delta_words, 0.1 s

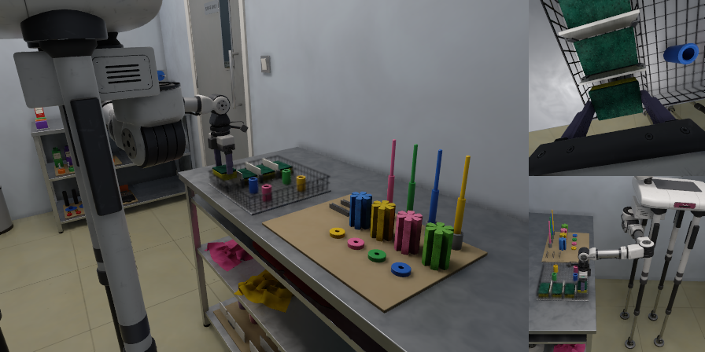R -163 392 1215, 0 100 1, 52 0 -85, 80. Base. Camera 471, -2 33 94, 100 5 0

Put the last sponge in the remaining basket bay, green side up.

R down 25 close 1
